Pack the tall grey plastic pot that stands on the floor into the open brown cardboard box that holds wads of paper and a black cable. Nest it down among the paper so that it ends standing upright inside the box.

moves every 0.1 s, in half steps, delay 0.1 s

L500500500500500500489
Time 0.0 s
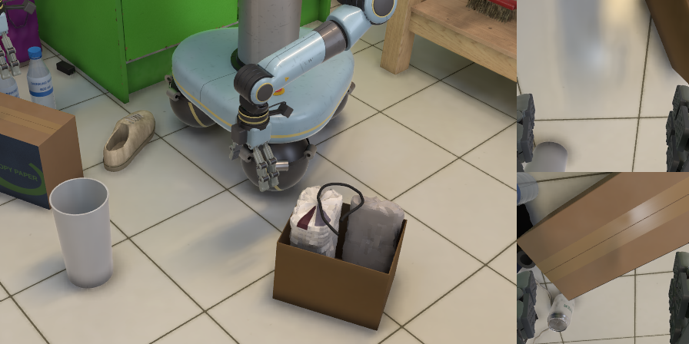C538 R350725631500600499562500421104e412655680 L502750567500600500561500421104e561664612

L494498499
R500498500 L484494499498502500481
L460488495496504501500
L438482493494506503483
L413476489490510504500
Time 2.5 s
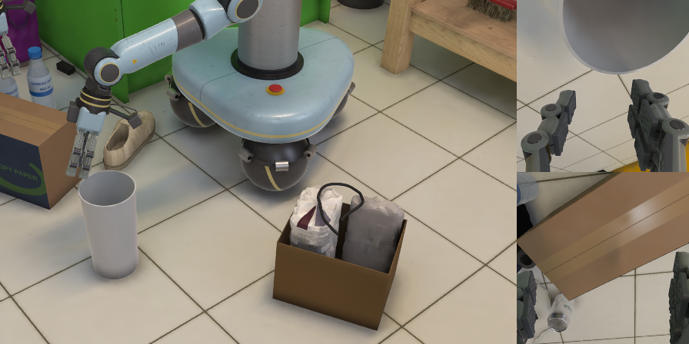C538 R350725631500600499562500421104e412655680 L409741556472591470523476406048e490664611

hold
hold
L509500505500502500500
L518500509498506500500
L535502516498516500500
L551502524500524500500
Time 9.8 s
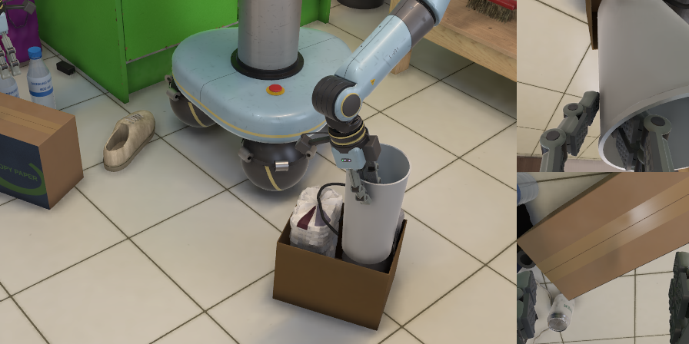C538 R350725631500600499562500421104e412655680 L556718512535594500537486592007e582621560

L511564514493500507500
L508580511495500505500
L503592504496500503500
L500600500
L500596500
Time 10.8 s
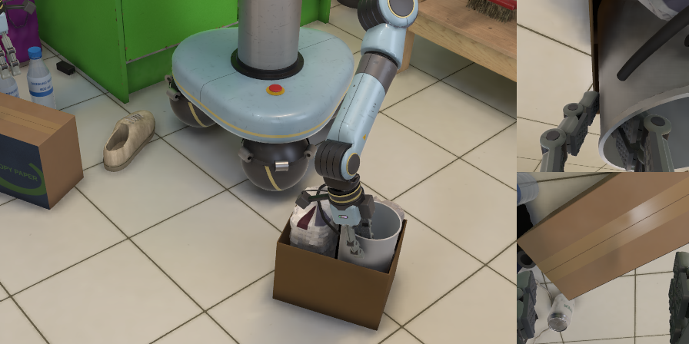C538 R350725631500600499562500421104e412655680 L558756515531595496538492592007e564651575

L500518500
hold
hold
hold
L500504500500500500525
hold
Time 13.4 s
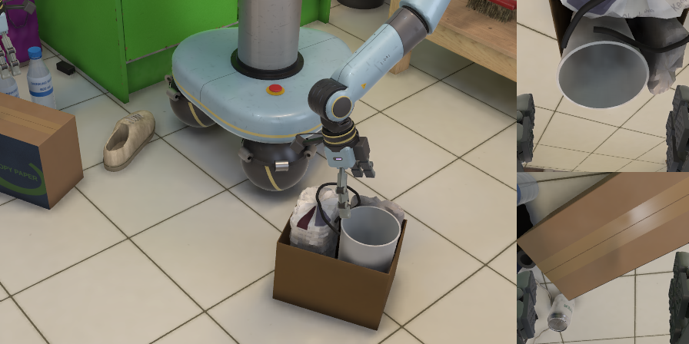C538 R350725631500600499562500421104e412655680 L554732529531595495537492592104e586631573

hold
hold
hold
hold
hold
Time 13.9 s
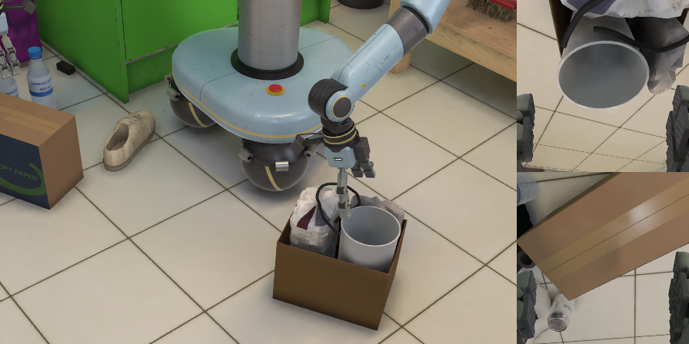C538 R350725631500600499562500421104e412655680 L554732529531595496537492592104e586631573

done
